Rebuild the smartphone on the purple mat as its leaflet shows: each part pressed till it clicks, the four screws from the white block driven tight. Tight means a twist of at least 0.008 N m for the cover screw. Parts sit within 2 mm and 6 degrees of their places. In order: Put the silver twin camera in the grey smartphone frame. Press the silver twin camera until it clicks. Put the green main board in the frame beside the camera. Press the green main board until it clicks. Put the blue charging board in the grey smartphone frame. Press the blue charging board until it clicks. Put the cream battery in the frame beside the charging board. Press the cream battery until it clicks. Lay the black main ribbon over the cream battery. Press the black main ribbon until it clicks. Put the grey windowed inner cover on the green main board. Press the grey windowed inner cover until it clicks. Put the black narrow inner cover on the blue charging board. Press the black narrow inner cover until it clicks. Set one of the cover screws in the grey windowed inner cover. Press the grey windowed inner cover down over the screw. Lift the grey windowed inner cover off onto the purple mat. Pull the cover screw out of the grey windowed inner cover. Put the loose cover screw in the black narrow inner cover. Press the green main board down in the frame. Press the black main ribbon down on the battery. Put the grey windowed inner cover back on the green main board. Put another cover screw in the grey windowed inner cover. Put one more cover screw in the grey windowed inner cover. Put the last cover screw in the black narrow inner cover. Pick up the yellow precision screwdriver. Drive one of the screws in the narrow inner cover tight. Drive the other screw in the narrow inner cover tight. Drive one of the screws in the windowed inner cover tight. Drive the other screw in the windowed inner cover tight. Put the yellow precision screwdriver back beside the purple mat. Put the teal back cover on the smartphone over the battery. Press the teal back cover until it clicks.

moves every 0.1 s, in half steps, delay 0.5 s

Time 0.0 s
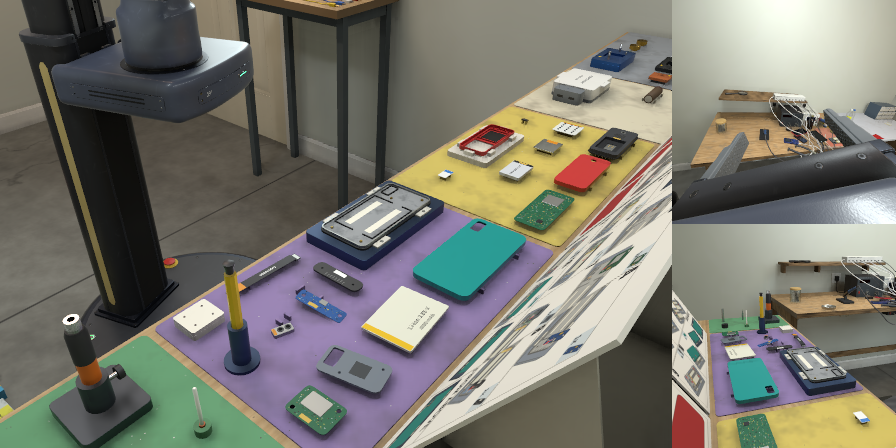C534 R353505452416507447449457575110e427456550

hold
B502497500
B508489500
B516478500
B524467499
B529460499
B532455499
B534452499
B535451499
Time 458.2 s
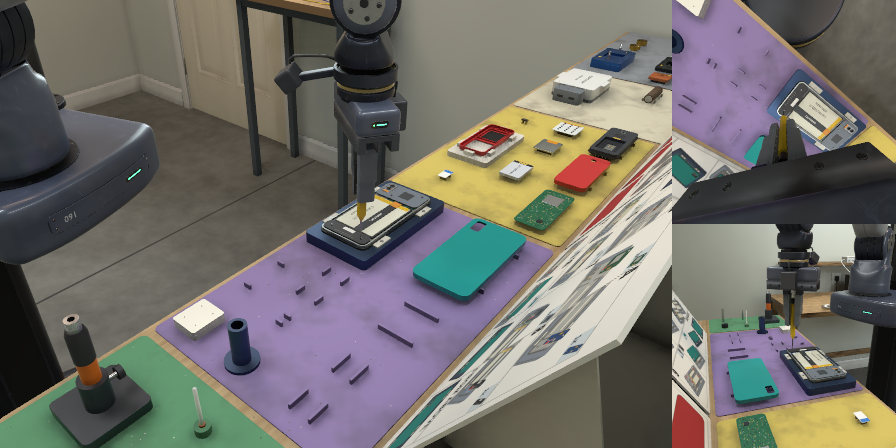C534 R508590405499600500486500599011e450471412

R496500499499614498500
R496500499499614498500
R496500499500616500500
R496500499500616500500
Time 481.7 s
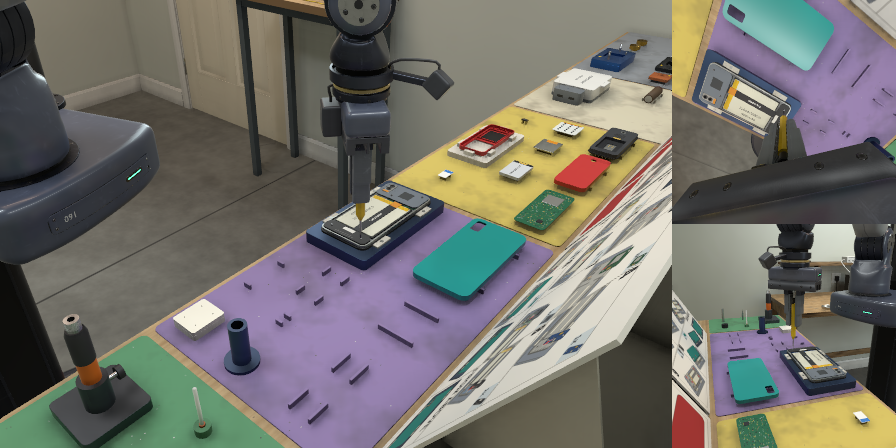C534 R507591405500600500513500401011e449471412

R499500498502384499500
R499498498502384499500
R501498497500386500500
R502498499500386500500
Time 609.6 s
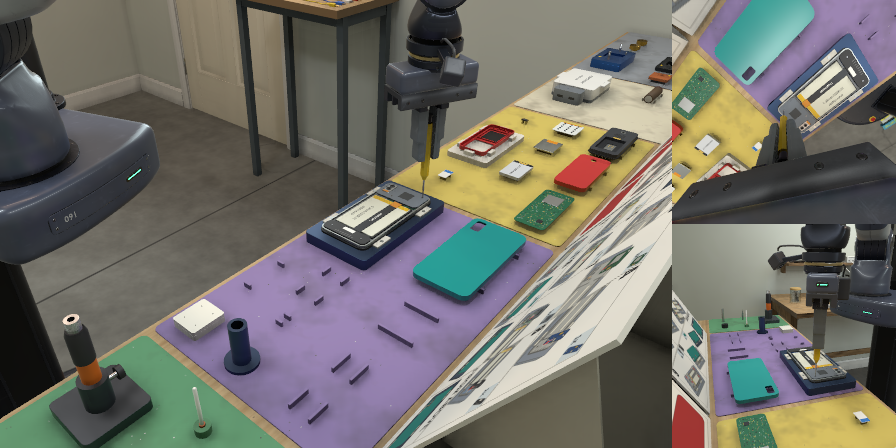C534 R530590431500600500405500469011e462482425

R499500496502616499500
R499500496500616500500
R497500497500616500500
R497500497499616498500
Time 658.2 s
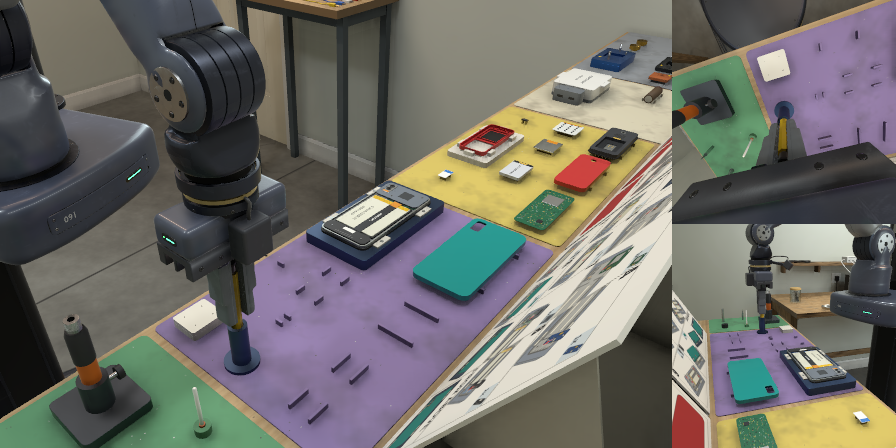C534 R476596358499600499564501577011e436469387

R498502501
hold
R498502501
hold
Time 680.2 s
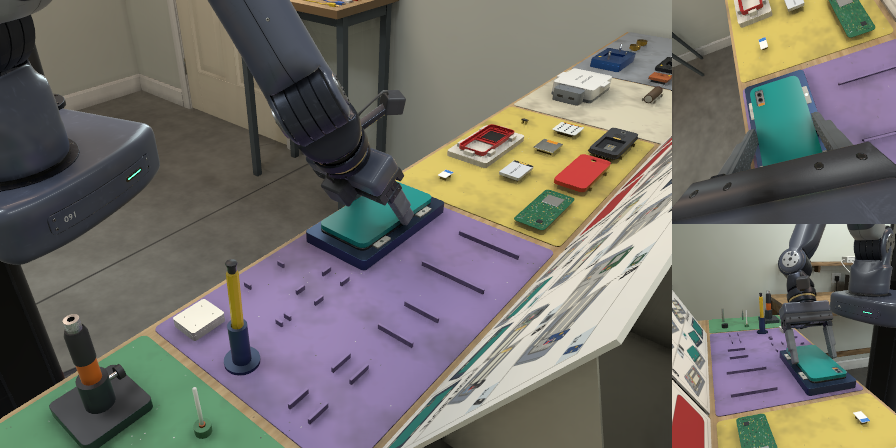C534 R515606423538581544576500435078e459481404

hold
hold
hold
R497496499
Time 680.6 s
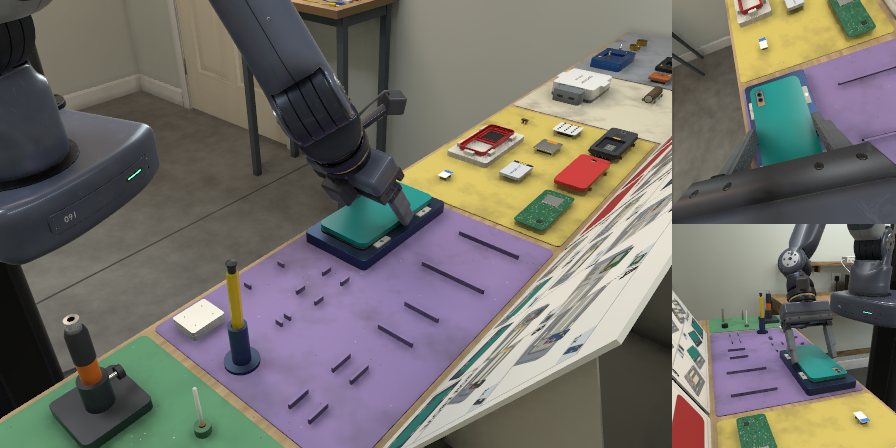C534 R515606423537582544576501435078e459481405

R497492499
R499490498
R499488498
R497488499
R498492501
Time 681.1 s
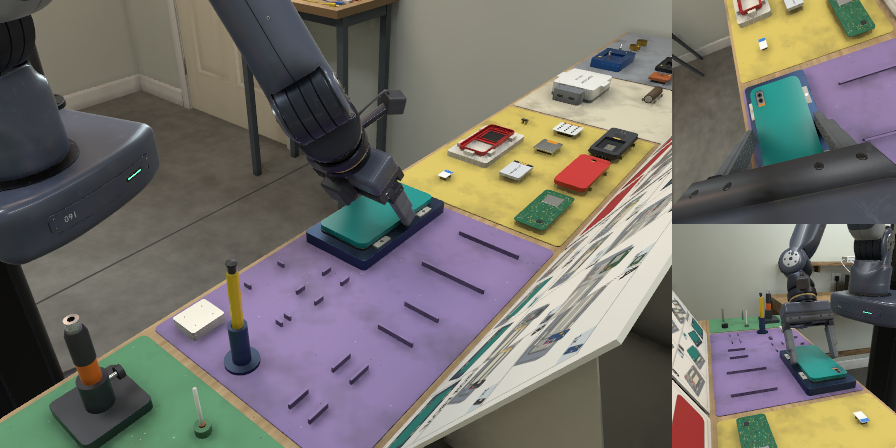C534 R515606424537582544575501434084e459481405

hold
hold
R497498499500498500493
hold
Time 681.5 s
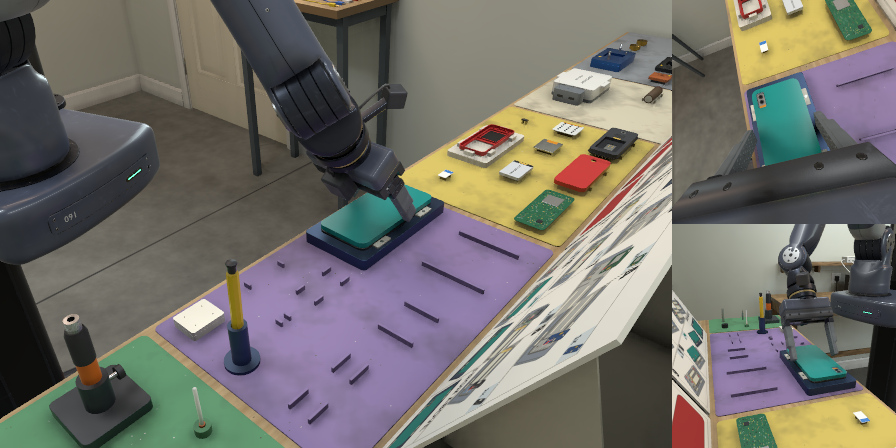C534 R516603423537582544575501434084e458479405

R497498499500500500493
R498498501500502500493
R498498501500500500493
R497498499500500500493
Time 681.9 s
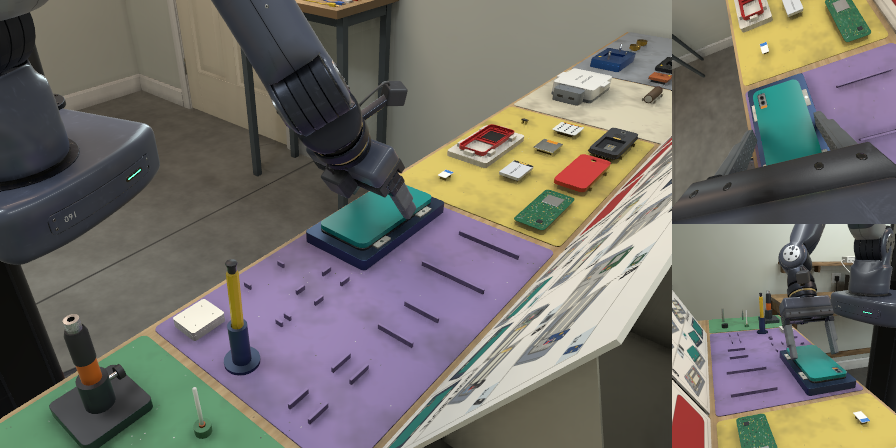C534 R516603424537582544575501434084e457479405

R499500498501500497493
R500500500501500497494
R498498501500500500500
R497498499
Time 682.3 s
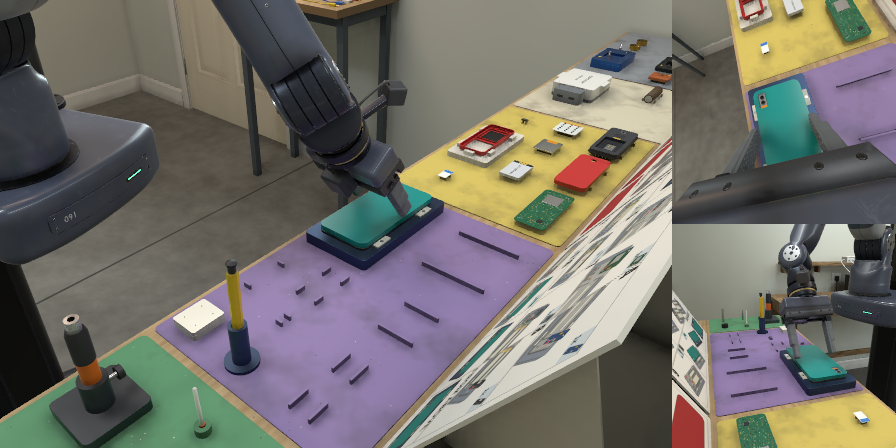C534 R515603424537582544575501434067e457479405

R497500499
R497504499
R498504501
R500504500
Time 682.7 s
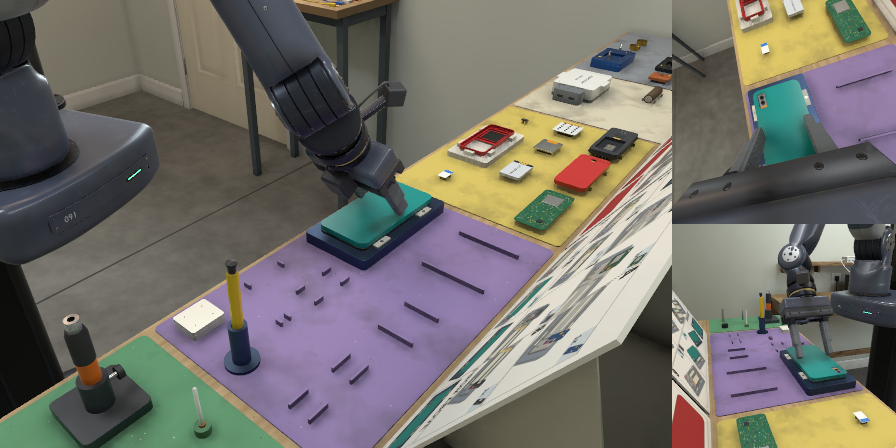C534 R516603423538581544575501434057e457479405

hold
R497502499
hold
hold
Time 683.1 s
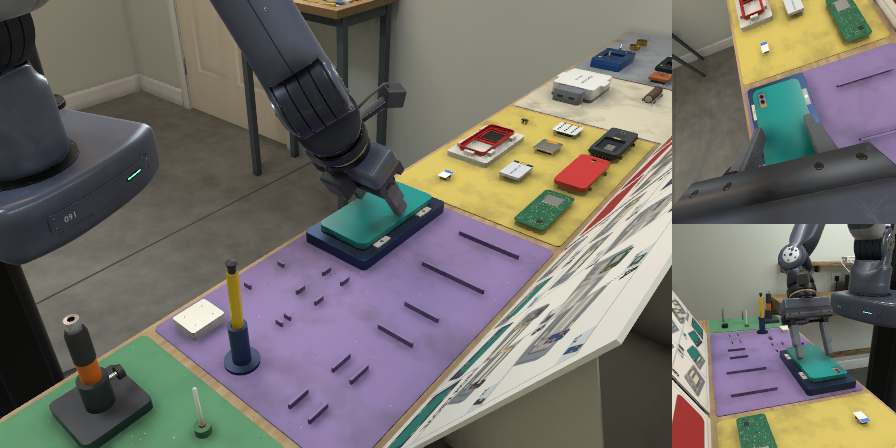C534 R515604423538581544575501434057e457479405

R497502499
R498504501
hold
hold
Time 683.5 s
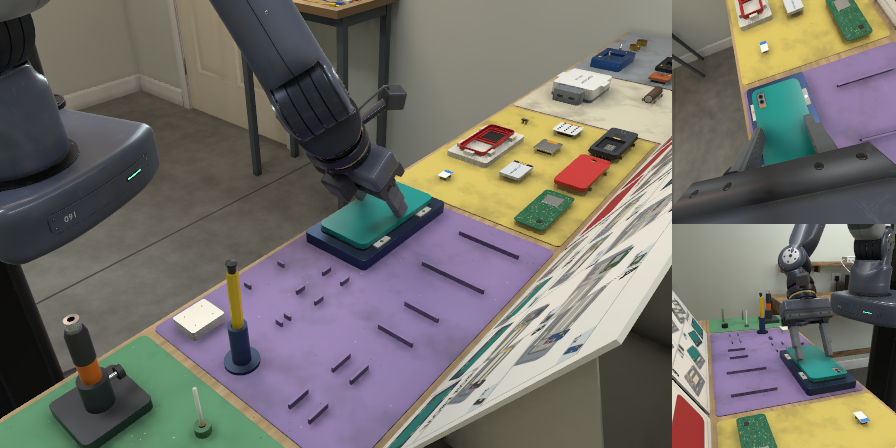C534 R516604423538581544575501434057e458480405

hold
R497498499
R497492499
R497484499
R495476497
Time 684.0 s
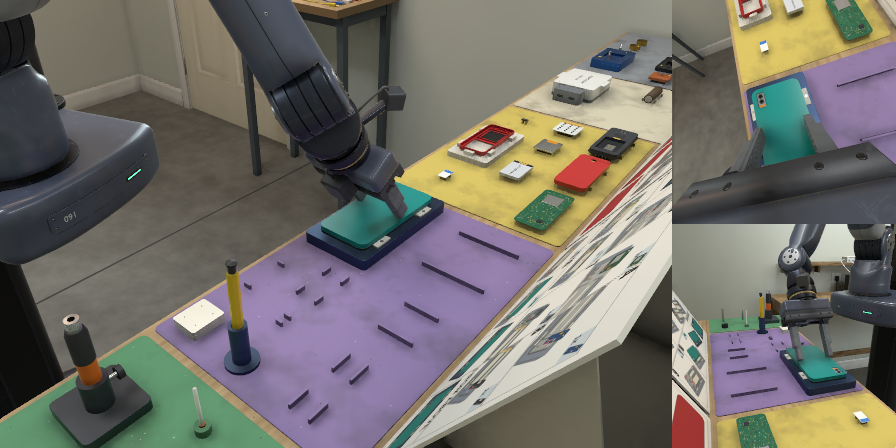C534 R516604423538581544575500434057e458480405

R491462490
R484448484500500500540
R478434478500500500540
R473428471500500500540
R473432469500500500540
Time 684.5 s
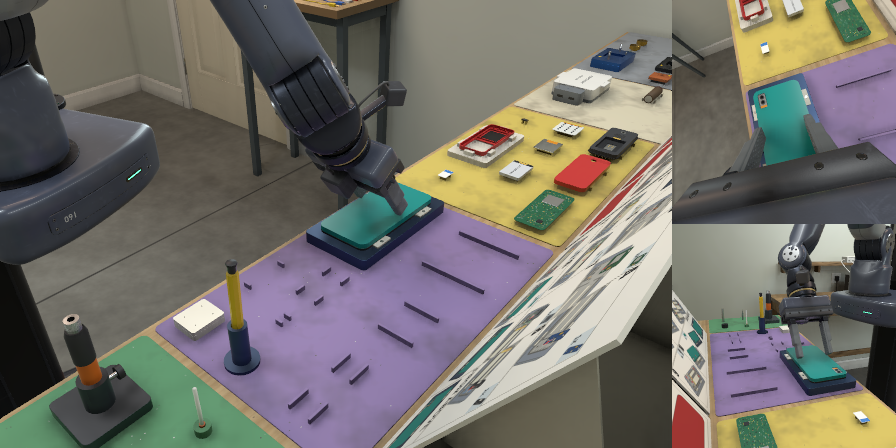C534 R515602423538581544575501434057e457479405

R476440472
R481454481
R487470487
R494486494
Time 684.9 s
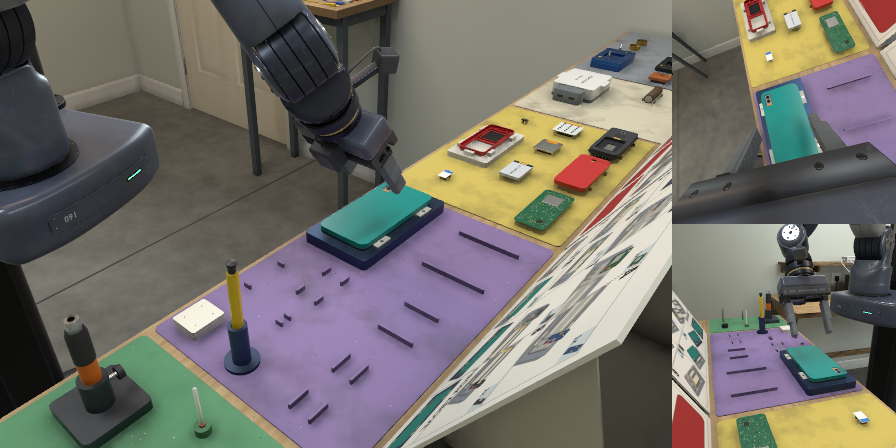C534 R512590419538581544575501434074e448471405

hold
hold
hold
hold
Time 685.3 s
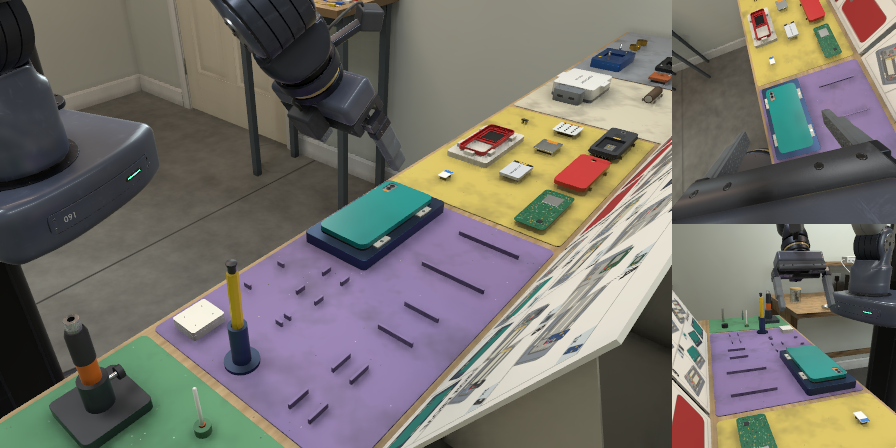C534 R507578414538581544575500434109e437464405

hold
hold
hold
hold
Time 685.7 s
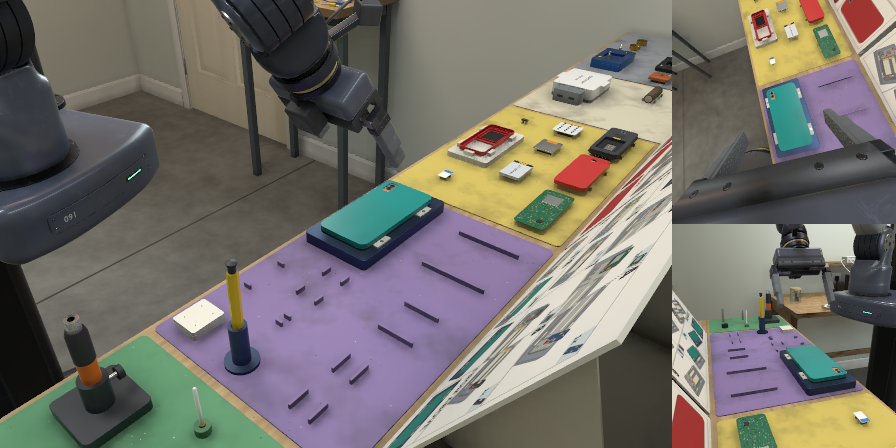C534 R507577413538582544575501434110e435463405

hold
hold
hold
hold
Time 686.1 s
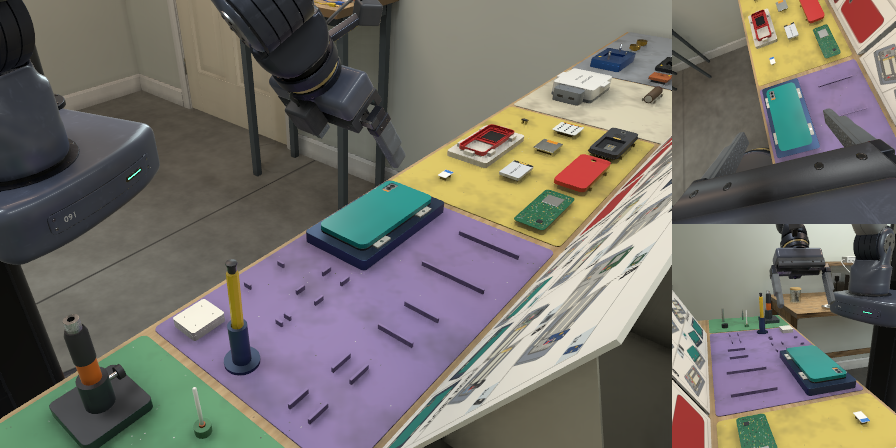C534 R507577413538582544575501434110e435463405

done
